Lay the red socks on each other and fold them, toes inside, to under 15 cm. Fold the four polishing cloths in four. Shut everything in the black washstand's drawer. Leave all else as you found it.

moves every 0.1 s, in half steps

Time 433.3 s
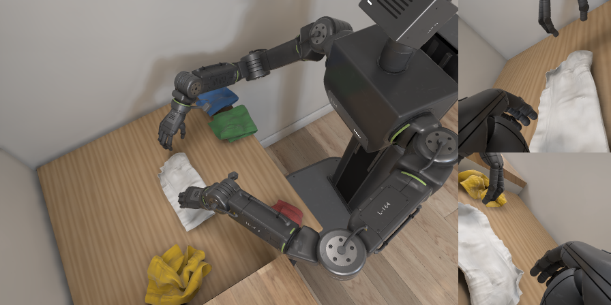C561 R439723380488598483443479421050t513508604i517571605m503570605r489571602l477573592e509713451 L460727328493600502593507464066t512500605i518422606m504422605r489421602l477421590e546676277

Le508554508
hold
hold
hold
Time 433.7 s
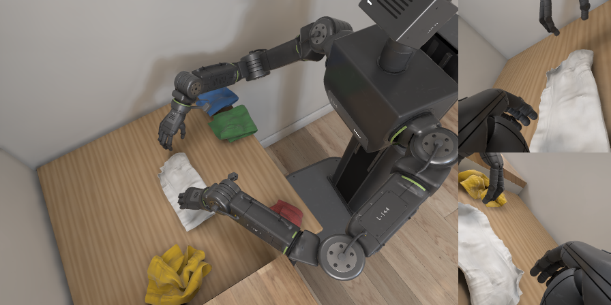C561 R439723380488598483443479421050t513508604i517571605m503570605r489571602l477573592e509714451 L460727327493600502593507465066t512500605i518422606m504422605r489421602l477421590e548682278

hold
R505502483503484499500t500499500i500501500m500501500r500501500l500501500 L510490487505504504500t500499500m500501501r500501500l500501500
R507506466504468500500t500498500i500502500m500503500r500502500l500502500e476482479 L515480474508508508500t500497500m500501500r500503500l500502501
R509510452507456499500t500496500i500503500m500504500r500504500l500503499e464470472 L520472463511512509500t500490501i500504500m500503500
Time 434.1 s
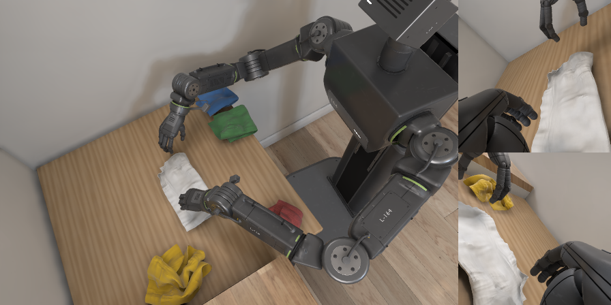C561 R439724377490598483451481415052t513507604i517572605m503572605r489572602l477575592e507713450 L461726325491600504592510462064t513499605i518422606m504423605r489423602l477422591e549682276

R510510446507452499500t500498500m500503500r500502500e458462472 L522470457513514510500t500496500i500503500m500504500r500503500l500502501
R510510444508450497500t500496500i500504500m500503500r500504500l500503499e455458466 L522470457513514510500i500503500r500502500
R510510446508450497500e455454462 L522468457512514512500t500499500i500500499m500501500r500503500l500503501
R510510446509450499500t500496500i500504500m500504500r500504500l499505498e455448458 L522468457512512512500t501491500i500504500m500503500
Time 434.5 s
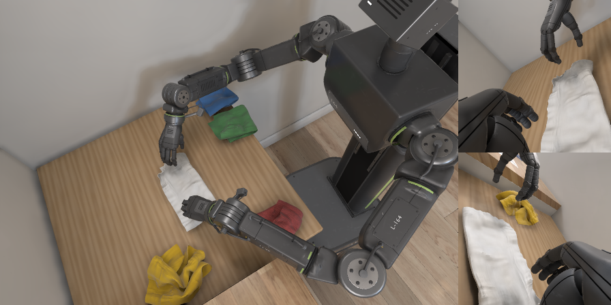C561 R441726368496599486475486404060t512503605i517576606m503575605r489576602l477577591e501707445 L464721319486598512588518456056t512494605i518425605m504426605r489426602l477425592e556682270

R511512446509450499500m500503500e456444456 L524468458512514512500t500497500i500503500m500503500r500504500l500503500
R512510444507450499500t500496500i500503500m500504500r500503500l500504499e458444446 L524468458513514510500m500502500l500502500
R511512446507450499500e461446438 L522470457513514510500t500494499i500506500m500504500r500503500l500502500
R511514453507452499500e468450437 L521476459513516512500t500501500i500500499m500501500
